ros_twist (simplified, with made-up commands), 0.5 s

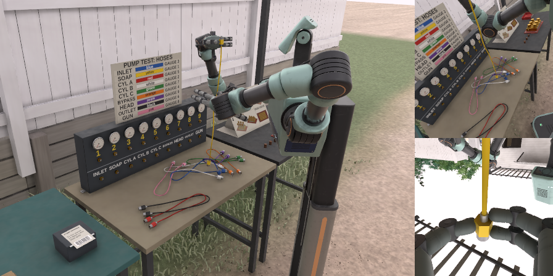R 348 -150 745, -32 93 17, -94 -33 -1, 13, tips 0 -16 129, 12 13 130, -12 13 130. L 352 99 553, 4 -94 -34, -91 11 -40, 126, tips 0 102 126, 12 -103 129, -12 -103 129. Base. Camera 389 1317 981, 0 -91 -42, -100 -2 3

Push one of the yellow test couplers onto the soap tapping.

right_twist: {linear: {x: 0.000, y: -0.001, z: 0.000}, angular: {x: 0.00, y: 0.00, z: 0.00}}
right_gripper: {position: 0.000}
right_thumb: {thumb_x: 0.000, thumb_y: 0.000, thumb_z: 0.000}
right_index: {index_x: 0.000, index_y: 0.000, index_z: 0.000}
right_middle: {middle_x: 0.000, middle_y: 0.000, middle_z: 0.000}
left_twist: {linear: {x: -0.001, y: -0.001, z: 0.000}, angular: {x: 0.00, y: 0.00, z: 0.00}}
left_gripper: {position: 0.126}
left_thumb: {thumb_x: 0.000, thumb_y: 0.000, thumb_z: 0.000}
left_index: {index_x: 0.000, index_y: 0.000, index_z: 0.000}
left_middle: {middle_x: 0.000, middle_y: 0.000, middle_z: 0.000}
cmd_vel: {linear: {x: 0.000, y: 0.000}, angular: {z: 0.000}}
